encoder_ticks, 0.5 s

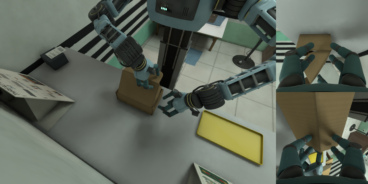R joints 71 11 -72 76 96 -98 -112, 423 38 191, -40 23 -89, -91 1 41, 50, tips 19 -33 131, 19 33 131, -19 33 131, -19 -33 131. L joints 76 57 -100 98 -64 48 23, 462 138 100, -1 -62 -78, 100 -1 0, 39, tips 19 28 131, 19 -28 131, -19 -28 131, -19 28 131. Torso joints 792. Base. Camera 793 179 653, -50 -28 -82, -48 88 -1
2861,2173,1232,2908,3138,934,769,50,19,-33,131,19,33,131,-19,33,131,-19,-33,131,2917,2696,906,3166,1322,2592,2308,39,19,28,131,19,-28,131,-19,-28,131,-19,28,131,792,0,0,2048

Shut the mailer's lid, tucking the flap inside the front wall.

2861,2173,1232,2908,3137,935,769,49,19,-33,131,19,32,132,-19,33,131,-19,-33,131,2893,2667,883,3184,1275,2524,2365,40,19,28,131,19,-28,131,-19,-29,131,-19,28,131,792,0,0,2048
